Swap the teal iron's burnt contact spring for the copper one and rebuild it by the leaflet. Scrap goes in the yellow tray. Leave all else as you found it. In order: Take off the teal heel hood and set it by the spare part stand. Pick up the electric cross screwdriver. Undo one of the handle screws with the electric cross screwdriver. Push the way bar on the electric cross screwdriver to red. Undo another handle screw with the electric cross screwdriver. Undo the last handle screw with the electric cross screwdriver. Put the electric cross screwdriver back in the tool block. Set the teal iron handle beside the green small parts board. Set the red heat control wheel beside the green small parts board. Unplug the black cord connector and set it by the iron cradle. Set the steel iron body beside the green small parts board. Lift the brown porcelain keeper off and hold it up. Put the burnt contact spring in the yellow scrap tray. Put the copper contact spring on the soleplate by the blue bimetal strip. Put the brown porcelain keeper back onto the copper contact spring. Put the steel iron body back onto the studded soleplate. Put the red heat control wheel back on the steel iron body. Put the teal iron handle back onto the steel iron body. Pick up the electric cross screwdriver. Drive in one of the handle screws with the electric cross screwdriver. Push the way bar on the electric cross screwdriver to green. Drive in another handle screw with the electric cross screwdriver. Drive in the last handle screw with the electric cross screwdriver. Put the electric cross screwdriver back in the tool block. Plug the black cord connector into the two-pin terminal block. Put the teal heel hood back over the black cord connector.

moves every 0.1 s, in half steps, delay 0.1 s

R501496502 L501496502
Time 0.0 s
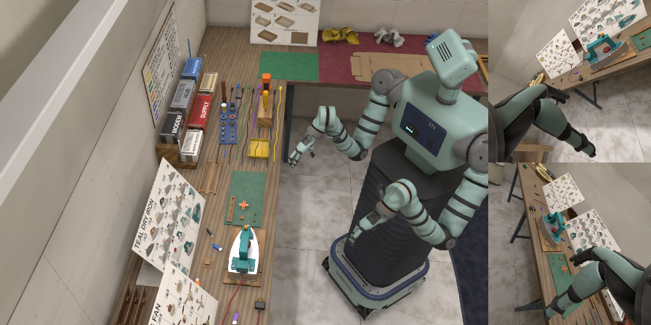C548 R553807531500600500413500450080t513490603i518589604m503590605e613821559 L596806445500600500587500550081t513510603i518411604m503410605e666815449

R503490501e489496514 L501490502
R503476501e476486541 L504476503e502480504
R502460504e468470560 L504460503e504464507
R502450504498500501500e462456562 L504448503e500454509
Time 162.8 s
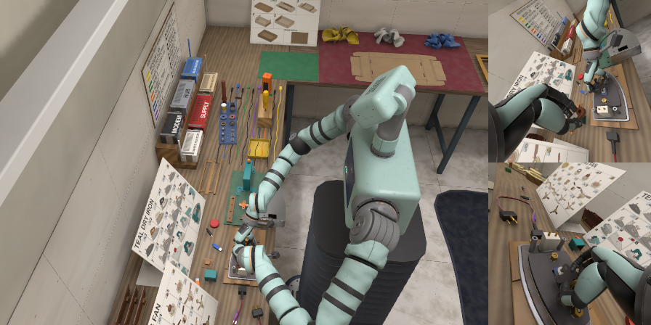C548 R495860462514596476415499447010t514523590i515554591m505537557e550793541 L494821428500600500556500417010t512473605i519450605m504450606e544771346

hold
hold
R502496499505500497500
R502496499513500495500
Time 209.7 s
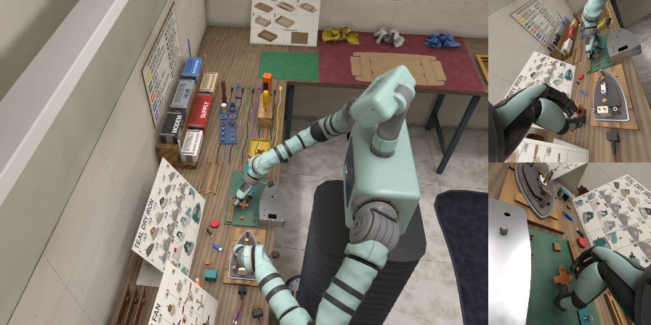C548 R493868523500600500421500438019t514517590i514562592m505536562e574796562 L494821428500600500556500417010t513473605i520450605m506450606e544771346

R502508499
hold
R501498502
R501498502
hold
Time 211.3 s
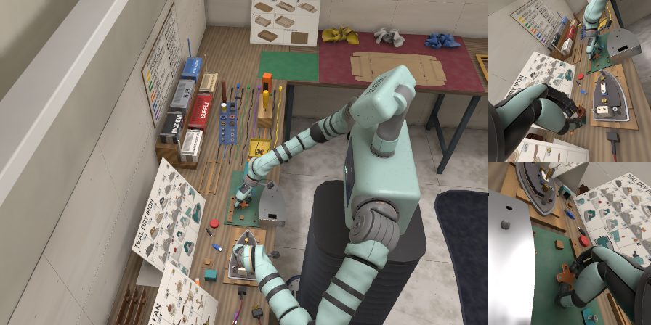C548 R493870523500600500421500438013t514521590i515557591m505536562e573796561 L494821428500600500556500417010t513473605i520450605m506450606e544771346

Rt500497500i500498500
Rt500500499m500500499
Rm500500498
Rt500502499i500498499m500500497
R503494501t500502500
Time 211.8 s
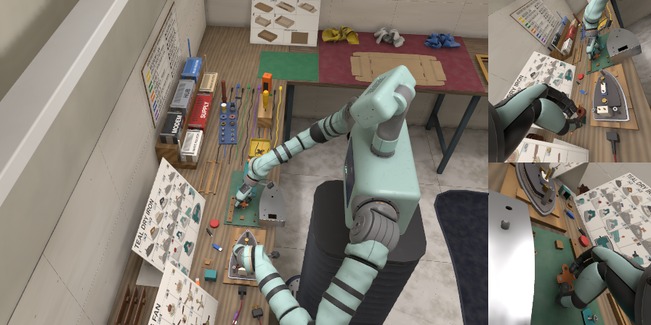C548 R493870523500600500421500438011t514521590i515554591m505536561e573796561 L494821428500600500556500417010t513473605i520451604m506451606e544771346

R503488501m500500498
R503480501i500498499m500500498
R502472499t500501500i500497500
R502462499
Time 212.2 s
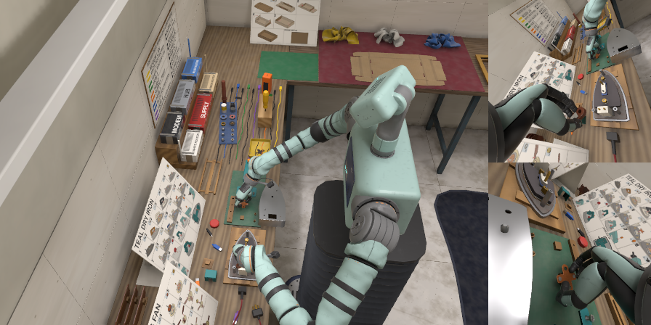C548 R493867523500600501421500438010t514522590i515554591m505536558e574795562 L494821428500600500556500417010t513473605i520451604m506451606e544771346

R502452499t500502499
R503446496
R501444488e504492512
R501444479
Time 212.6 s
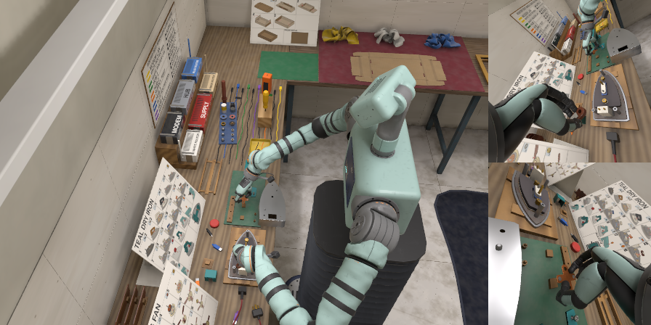C548 R493857523500600501421500438009t514523590i515554592m505536557e575793566 L494821428500600500556500417010t513473605i520451604m506451606e544771346

R502444470 Lt502481493i499508497
R501448468
R502454470
R503470480
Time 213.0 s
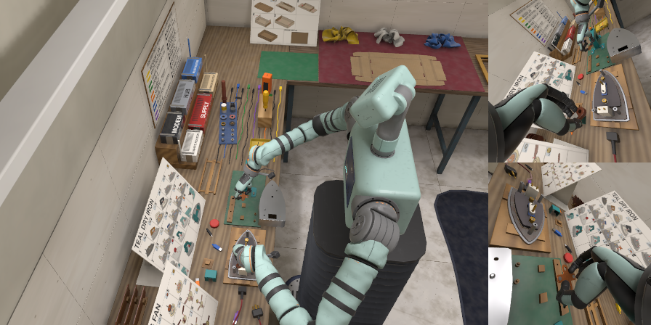C548 R493846516500600501421500438009t514523590i515554592m505536557e574792567 L494821428500600500556500417010t513473605i520451604m506451606e544771346

hold
hold
hold
hold
hold
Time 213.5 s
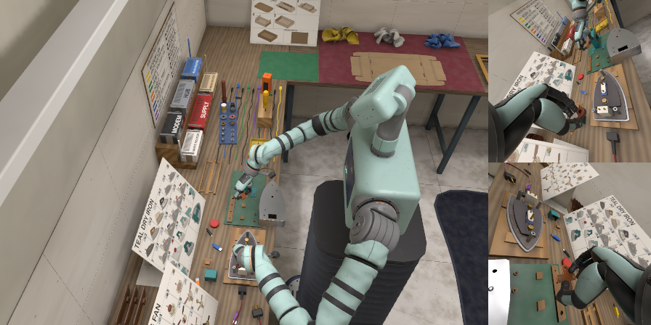C548 R494843515500600500421500438009t514523590i515554592m505536557e573792567 L494821428500600500556500417010t513473605i520451604m506451606e544771346

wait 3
R503498471
R504498442
R505498427501500502500
R506498420
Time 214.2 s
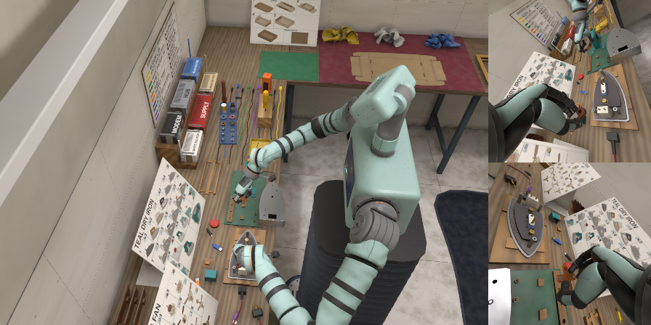C548 R494844508500600500421500438009t514523590i515554592m505536557e572794563 L494821428500600500556500417010t513473605i520451604m506451606e544771346

R505498419502500504500
R506498420
R504498421
R504498421503498501500t500501500i501496498
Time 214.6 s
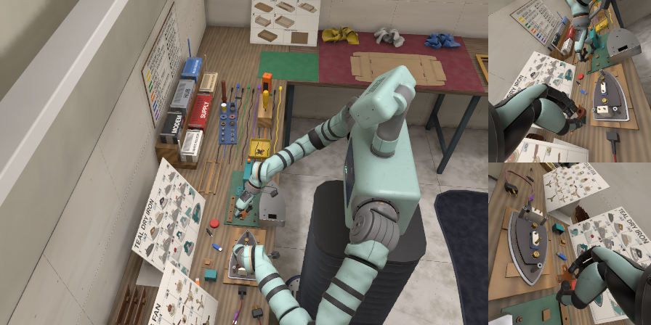C548 R495844488498600502421500438009t514523590i515554592m505536557e568800549 L494821428500600500556500417010t513473605i520451604m506451606e544771346

R506498420
R506500420501500502500
R505504423
R504512430501500502500e485504449
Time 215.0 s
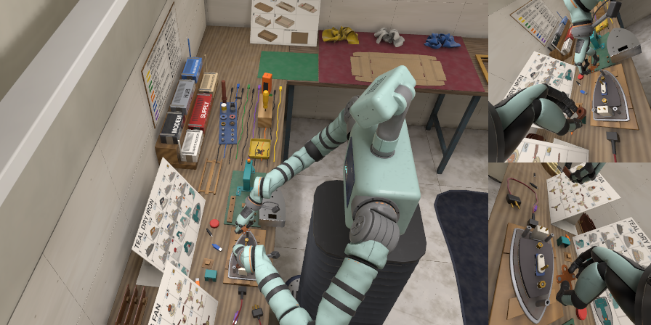C548 R495845470498600503422500438009t514523591i515553592m505536557e564803536 L494821428500600500556500417010t513473605i520451604m506451606e544771346

R505530457e483496475 Li498507498m498511494
R503542485e492498493
R503528501499500503500e499500498
R504508503
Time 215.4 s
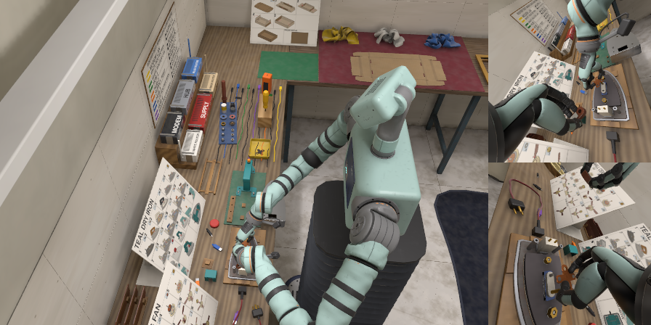C548 R495852462497600504422500438009t514523591i515553592m505536557e562803532 L494822428500600500556500417010t513473605i520450605m504451605e544771346

Li499509497m501509496
hold
hold
hold
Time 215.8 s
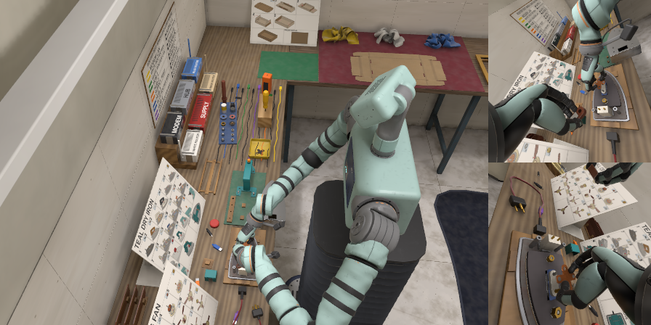C548 R496852462496600504422500438009t514523591i515553592m505536557e562803532 L494821428500600500556500417010t514473605i520450605m506451606e544771346

Lt500481493m499510495
hold
hold
hold
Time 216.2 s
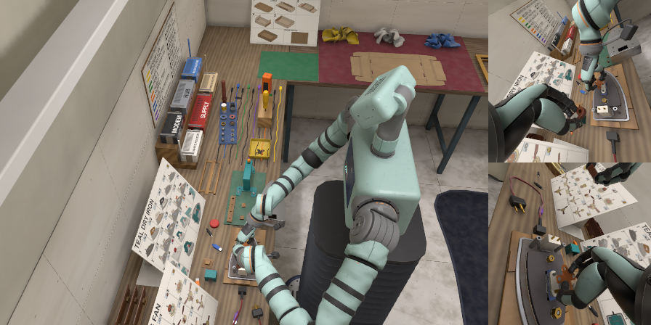C548 R496852462496600504422500438009t514523591i515553592m505536557e562803532 L494821428500600500556500417010t513473604i520450605m506451606e544771346

R502504504500502500500
R502508504500506500500
R502508504
R502508504
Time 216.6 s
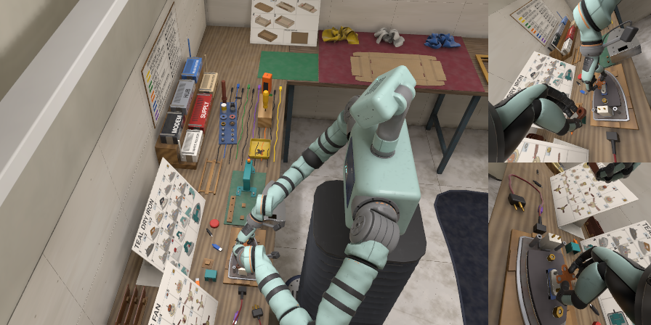C548 R496854463497600504420500440009t514523591i515553592m505536557e563804531 L494821428500600500556500417010t513473604i520450605m506451606e544771346

R501508502
R503510501
R503512501
R501512502
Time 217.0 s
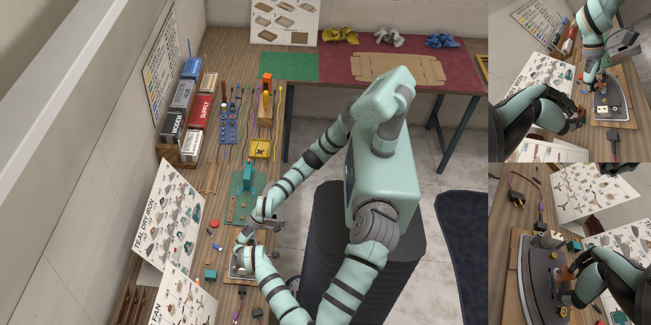C548 R496856463497600504420500440009t514523591i515553592m505536557e563804531 L494821428500600500556500417010t513473604i520450605m506451606e544771346

R501510502
R503506501
R503506501
R501504502
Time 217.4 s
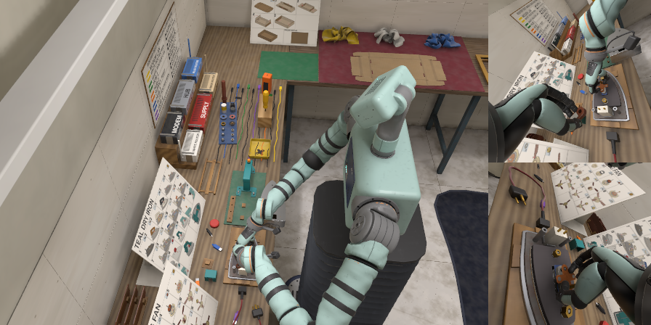C548 R496859463497600504420500440009t514523591i515553592m505536557e563804530 L494821428500600500556500417010t513473604i520450605m506451606e544771346

R501500502
R503498501t500502498i500498499
hold
hold
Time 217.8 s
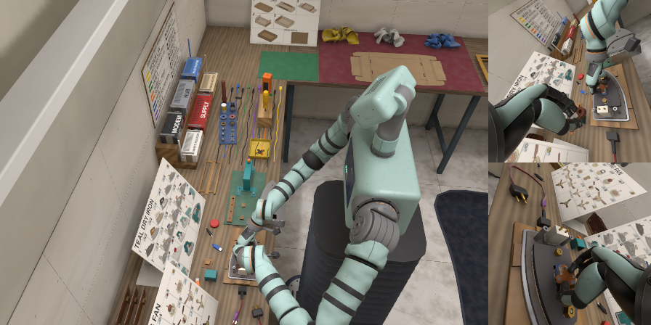C548 R496860463497600504420500440009t514523591i515553592m505536557e563804530 L494821428500600500556500417010t513473604i520450605m506451606e544771346

hold
Rt500501499
Rt500501500i500499500
Rt500499500i500501500
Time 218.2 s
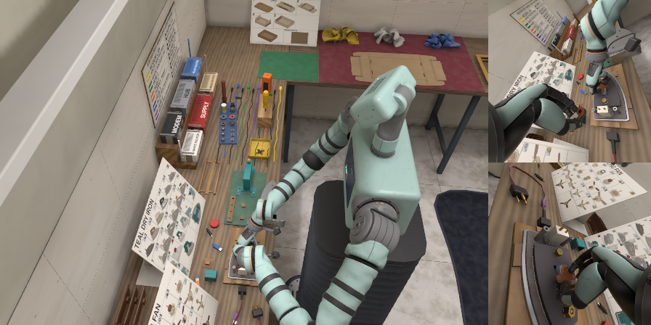C548 R496860463497600504420500440009t514523590i515554592m505536557e563804530 L494821428500600500556500417010t513473604i520450605m506451606e544771346

Rt500498500
Rt500497500i500503500
Rt500497500i500503500
Rt499494500i499507500m500500501
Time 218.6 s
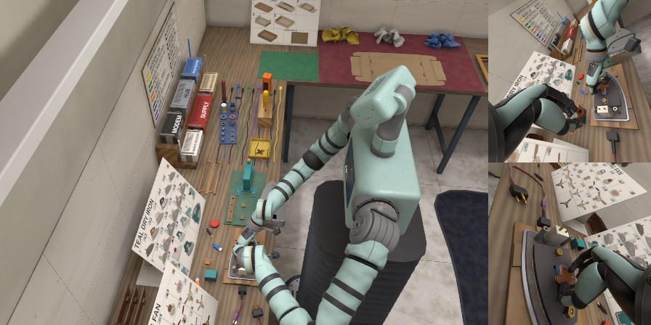C548 R496860463497600504420500440012t514521590i515556592m505536557e563804530 L494821428500600500556500417010t513473604i520450605m506451606e544771346

Ri499507500m500500503
Rm500500504
Rt500499500
Rm500500502
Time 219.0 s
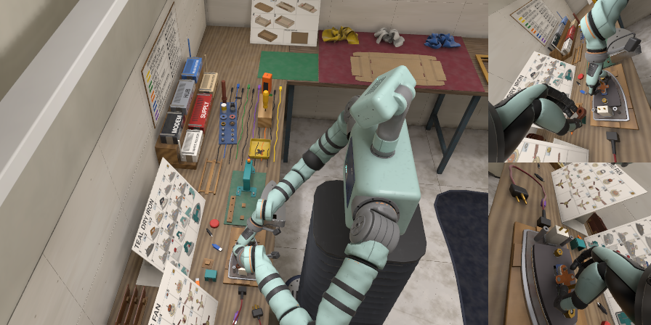C548 R496860463497600504420500440021t513516590i514563592m505536562e563804530 L494821428500600500556500417010t513473604i520450605m506451606e544771346

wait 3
R501494502
R502486504
R502474504
R502456504
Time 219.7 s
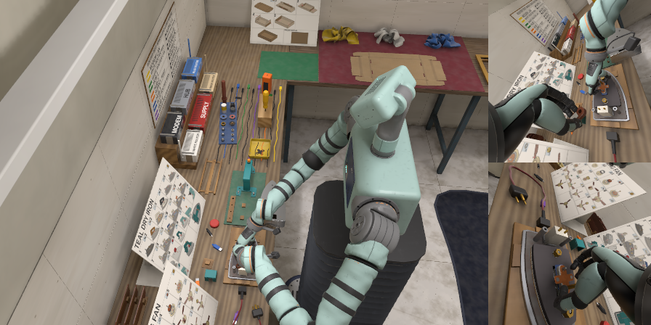C548 R496858463497600504420500440021t513516590i514563592m505536562e563804531 L494821428500600500556500417010t513473604i520450605m506451606e544771346

R503440510
R508436537499496498500
R513440563498492496500 L502498504
R516444579498490496500 L504508516500490500500
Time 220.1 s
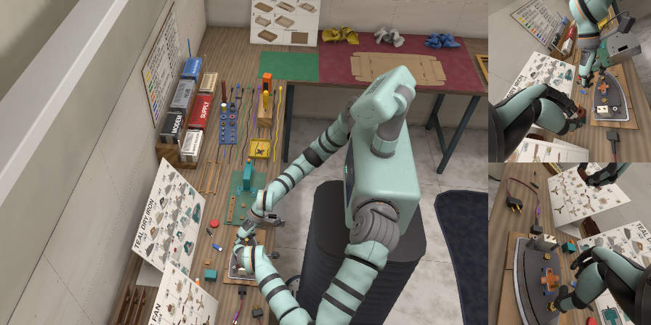C548 R496846468497600503421500438021t513516590i514563592m505536562e564802540 L494822428500600500556500417010t513473604i520450605m506451606e544771346

R516448587496490497500 L505520531500480500500
R515450585496490497500 L505528545500474500500
R515452580498490496500 L505534549500468500500
R513458568498492496500 L503536550501466502500
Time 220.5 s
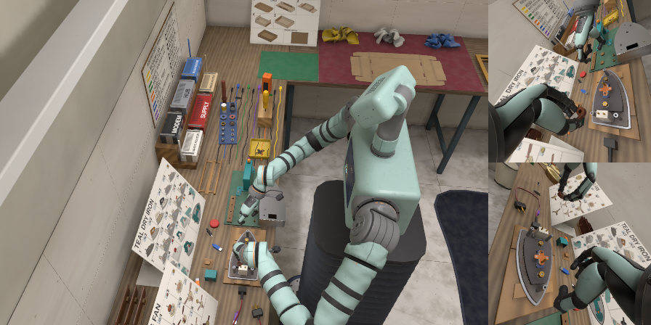C548 R499836484498600501426499433021t513516590i514563592m505536562e566798553 L494826434501600500566500425010t513473604i520450605m506451606e544778351

R509466552498494496500 L503536550501466502500
R506482529 L505536549502466499500
R503494510 L506536551502466499500
L504536552501466502500
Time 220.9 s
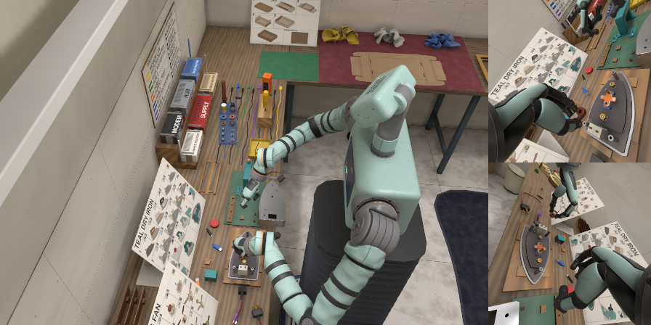C548 R501829495500600500429500430021t513516590i514563592m505536562e568792564 L494835445502600501583499445010t513473604i520450605m506451606e547792365

L505536549501466502500
R502496499500498500500 L505536549500466500500
L505534549500466500500
L504528543501470502500
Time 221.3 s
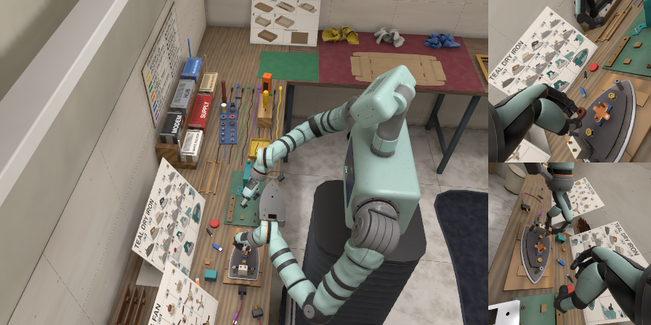C548 R501829495500600500429500429021t513516590i514563592m505536562e568791564 L495844456502600502595499468010t513473604i520450605m506451606e552803381

L503522532501478502500
L504512516500488500500
hold
hold
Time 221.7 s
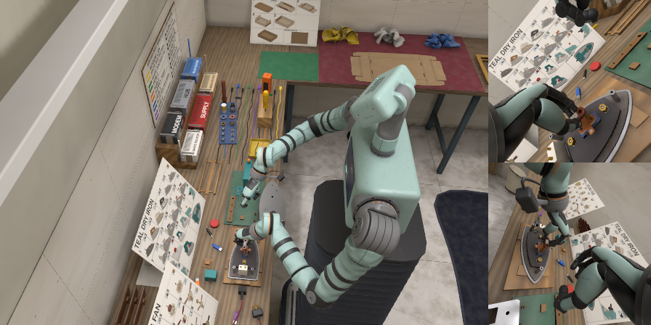C548 R501829496500600500429500429021t513516590i514563592m505536562e568791564 L495849463501600503599499484010t513473604i520450605m506451606e555806393

hold
hold
R502498499
hold
hold
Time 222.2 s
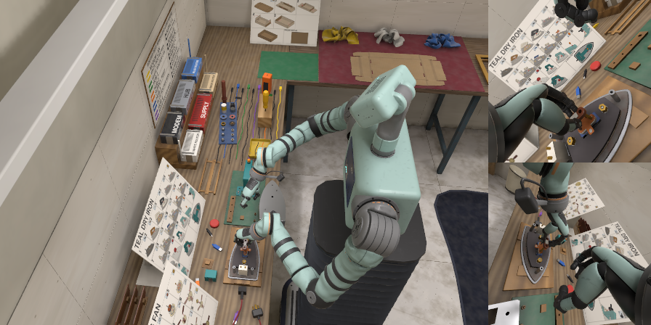C548 R501829496500600500429500429021t513516590i514563592m505536562e568791564 L495849463501600503599499485010t513473604i520450605m506451606e555806393

hold
R503498496 L501498497
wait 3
Rt500500501i500500501m500500501
Rt501496507i500506508m499501510
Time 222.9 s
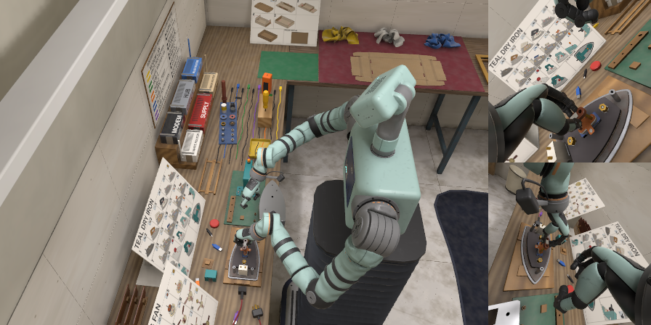C548 R501830495500600500429500429021t513516591i514563592m505536562e568791564 L495849463501600503599499484010t513473604i520450605m506451606e555806393

Rt501487513i502516513m499508527
Rt501478512i503522510m499532539
Rt499479506i506517504m501550531
Rm501538515
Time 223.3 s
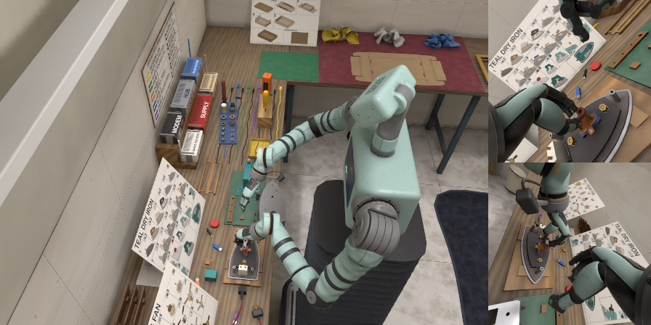C548 R501830495500600500429500429058t514499605i516585605m504554598e568791564 L495849463501600503599499484010t513473604i520450605m506451606e555806393

Rt499494499i503502500m501525502
hold
hold
hold
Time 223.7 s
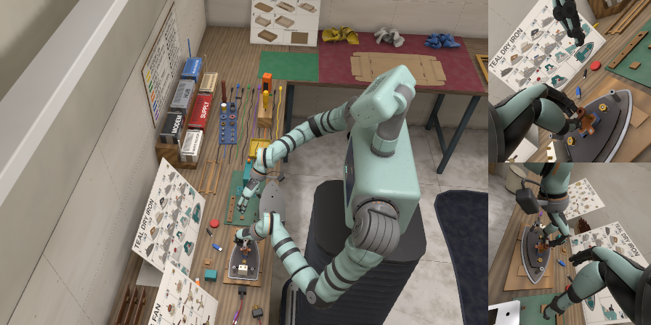C548 R501830495500600500429500429080t513490603i520588605m505588606e568791564 L495849463501600503599499484010t513473604i520450605m506451606e555806393

Ri500501500 L504502498496498505500
Rm500501500 L506506499493496508500
L504506500496496505500
L502506499
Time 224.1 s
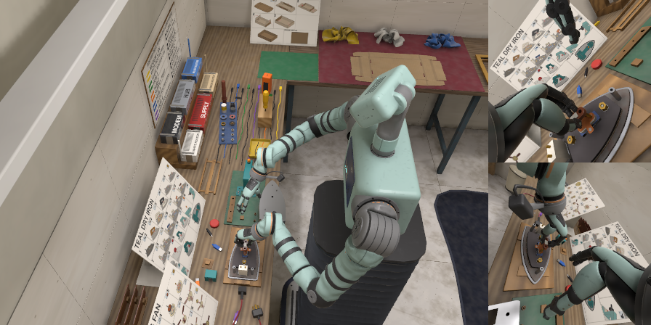C548 R501830495500600500429500429080t513490603i520589604m505590605e568791564 L496851463498600499599502487010t513473604i520450605m506451606e556807394

L502508499
L502510499
L502510499
L502510499
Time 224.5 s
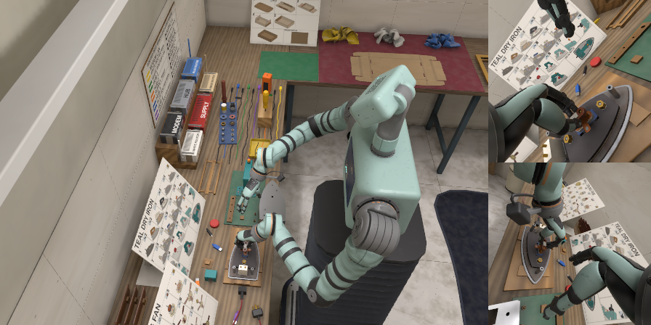C548 R501830495500600500429500429080t513490603i520589604m505590605e568791564 L496853463498600499599502487010t513473604i520450605m506451606e556807394

L502508499
L502506499e494498497
L502506499
L502504499
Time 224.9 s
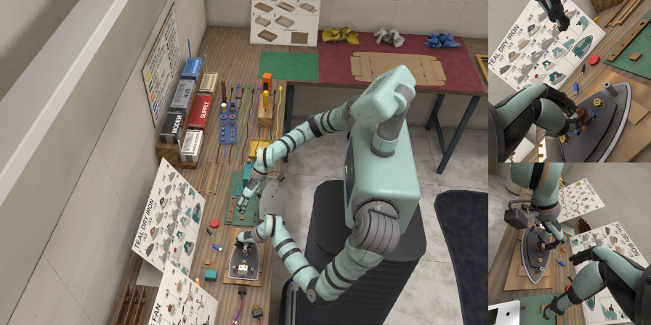C548 R501830495500600500429500429080t513490603i520589604m505590605e568792564 L496856463498600499599502487010t513473604i520450605m506451606e555807394

L502504499
L502504499
L502504499t502481494m499510496
L502504499
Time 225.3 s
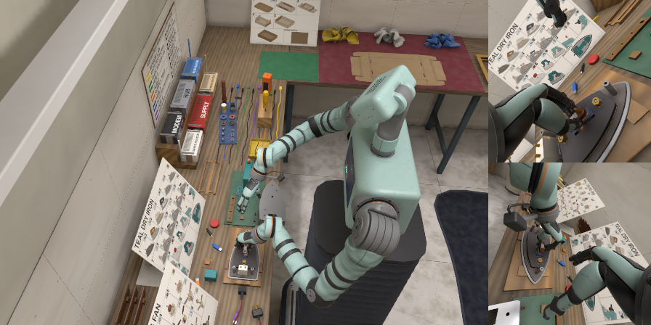C548 R501829495500600500429500429080t513490603i520589604m505590605e568791564 L496856463498600499599502487010t512473604i520451605m506451606e555807394

L502504499
hold
hold
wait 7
R511502521498512501500 Lt501489497i499505498m499505498
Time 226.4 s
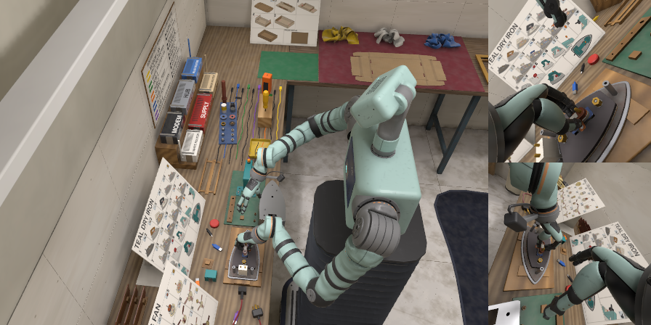C548 R501829495500600500429500429080t513490603i520589604m505590605e568792564 L496856463498600499599502487010t512473605i520451605m506451606e555807394

R523508544496524500500 L502502499t500499500i500501500m500501500
R532512558494530501500 L502500499t500501500i500499500m500499500
R537514567494534501500 L504498498t500501500i500498500m500498500
R539514570494536501500 L504498498t500502500i500498500m500498500
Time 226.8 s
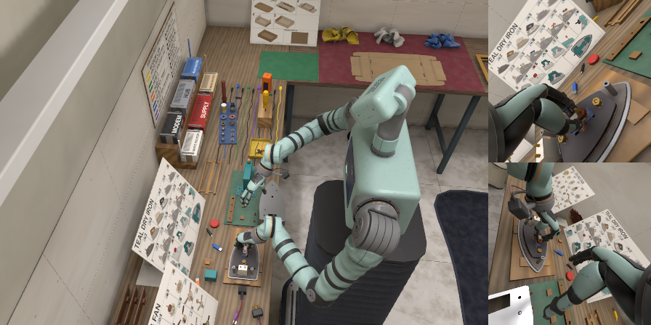C548 R506832505499600496417497444080t513490603i520589604m505590605e578792568 L496856463498600499599502487013t512475605i520449605m506450606e555807394

R539514567494536501500 L502496499t500502500i500497500m500497500
R539514567494536501500 L502488499t500508499i500492500m500490499
R539514567495536503500 L501474497t501512499i500487500m500486499
R538514568495536503500 L503454496t500515499i500483500m500484499
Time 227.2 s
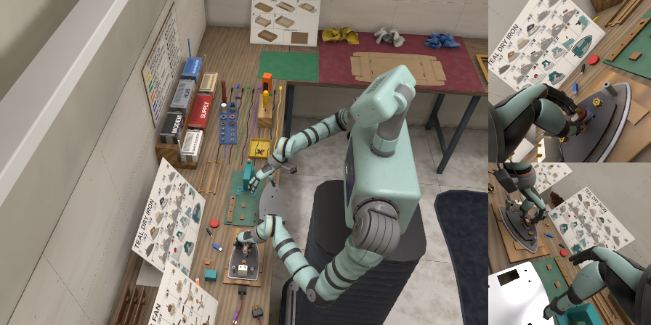C548 R516836523496599490404494472080t513490603i520589605m505590605e602791573 L496854463498600499599502487029t512482604i520441605m506440605e556807394

R538516568492536502500 L504436500t500516500i500482500m500484500e503500501
R539522566494536501500 L516436514510498502500t500513500m499487500e509504504
R536530560496534502500 L528448528519496502500e522508507
R522544538498522501500 L540470538526494502500t500503500e531512508
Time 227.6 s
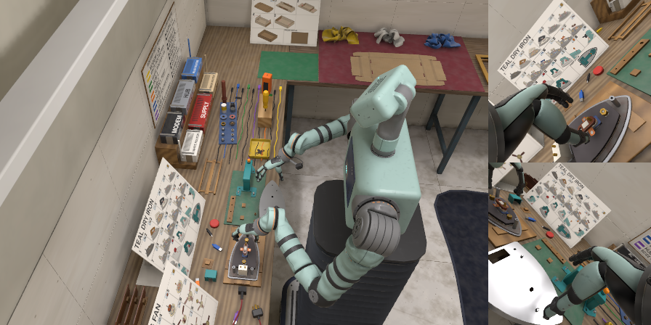C548 R523841538492599486400492499080t513490603i520589605m505590605e618789571 L499841467497600507599503488063t512498604i520424605m505423605e558808395

R509552513 L548488545532492501500i500499500m500499500e539512505
R503534501500502500500 L549498547534492500500e540512504
L550500548535494502500e539510502
L551500550535494502500e540508504
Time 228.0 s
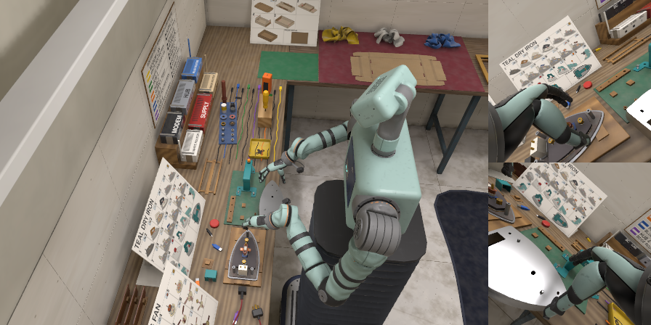C548 R525849540491599486400492503080t513490603i520589605m505590605e620791568 L508840477495596528600506495064t512499604i520423605m505422605e565810396

L553500549535492502500e539508507
L552502548533492503500
L548506545532494501500
L532524531523496501500
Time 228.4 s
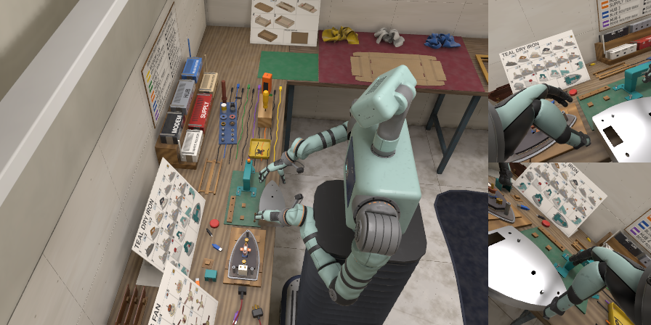C548 R525849540491599486400492503080t513490603i520589605m505590605e620791568 L521841490491584553600509503064t512499604i520423605m505422605e576812398

L516538514512498501500
L506526503
hold
L499500498
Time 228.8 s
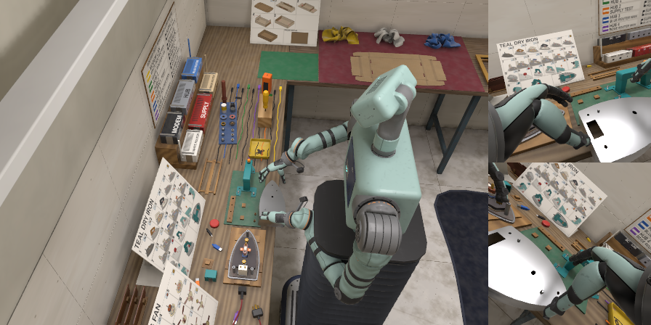C548 R525849540491599486400492503080t513490603i520589605m505590605e620791568 L523846492490581558600509505064t512499604i520423605m505422605e578812399

hold
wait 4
R498498496 L498498496
L498498496
R499496498
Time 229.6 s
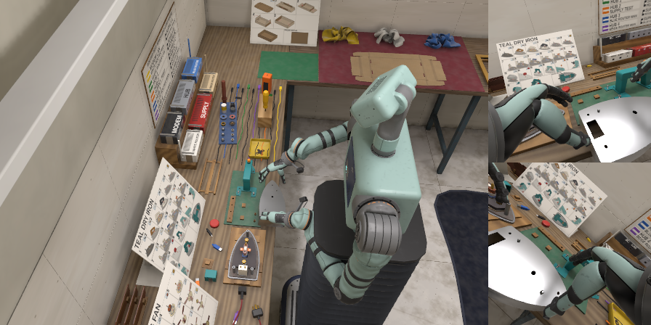C548 R524849540491599486400492503080t513490603i520589605m505590605e620792568 L523847492490581557600509504064t512499604i520423605m505422605e578812399

hold
hold
R499498498
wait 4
R502524495501500502500 L499518498503500501500e492498497
R501548493 L501542497e492498497
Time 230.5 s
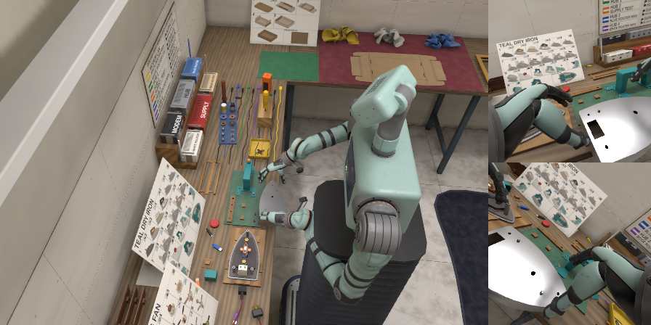C548 R524850540491599486400491503080t513490603i520589605m505590605e619793567 L523847492490581558600509505064t512499604i520423605m505422605e577812398

R501544493 L502554499e496500505
R499532494 L500556500e497500508
R499522498 L501544502
R502516499 L501530502502500499500
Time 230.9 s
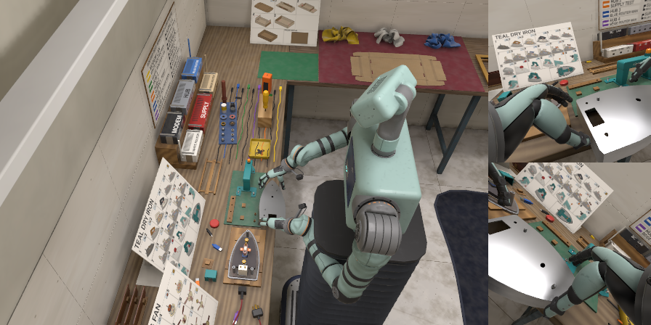C548 R524859539491599486400491503080t513490603i520589605m505590605e619795564 L523858493490581558599509504064t512499604i520423605m505422605e576812400

R501508497 L502518504
L502510504
L500506500
hold
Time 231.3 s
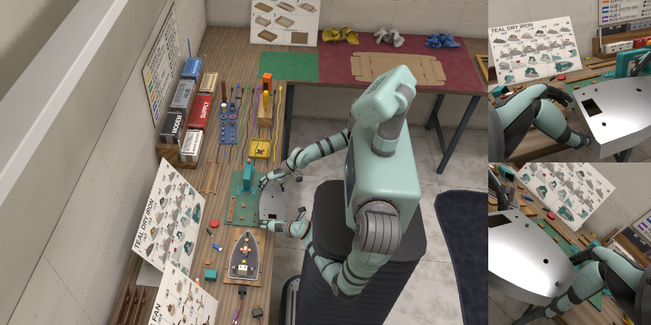C548 R524861539491599486400491503080t513490603i520589605m505590605e618796563 L523863494490580559599509505064t512499604i520423605m505422605e577812402

hold
hold
Rt500509501i500495501m500495500
hold
Rt499508501i500496500
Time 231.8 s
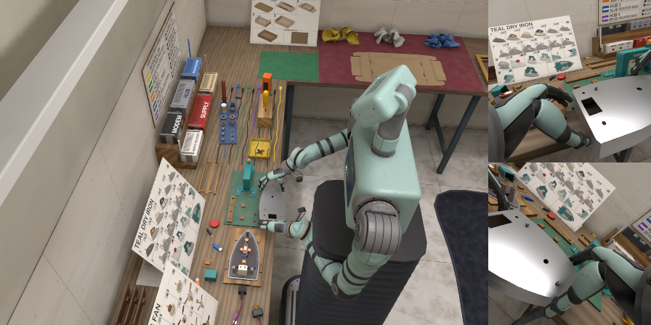C548 R524861539491599486400491503079t513494604i519584606m505587605e618796563 L523864494490580559600509505064t512499604i520423605m505422605e576812402

Rt499501500i501503499m500495500
Ri501505499
Rm500495500
Rm500495500
